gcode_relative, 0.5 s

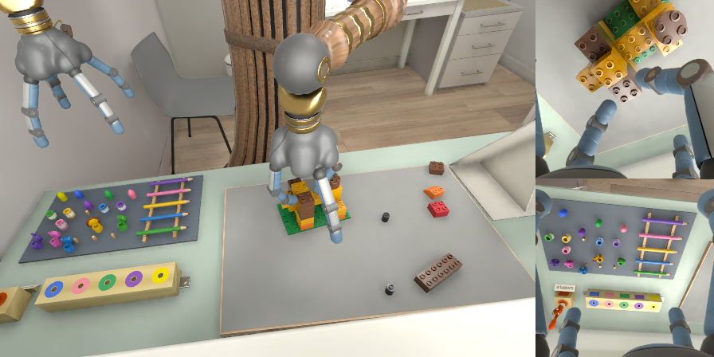R 586 -39 269, 0 0 -100, 0 100 0, 195, tips 0 -110 179, 109 0 179, 0 109 179, -109 0 179. L 446 444 133, -3 1 -100, -84 54 3, 40, tips 0 31 178, 124 0 174, 0 -29 178, -121 0 175. Base. Camera 807 642 595, -55 -45 -71, -56 82 -9

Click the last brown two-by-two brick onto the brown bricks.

T2 G91 G1 X-43.5 Y27.9 Z65.3 A-0.1 B-0.4 C9.1 S53.2
T2 M100 (thumb) 0.0 0.8 1.0
T2 M100 (index) 12.1 0.0 -9.5
T2 M100 (middle) 0.0 -1.0 0.4
T2 M100 (ring) -14.6 0.0 -10.6
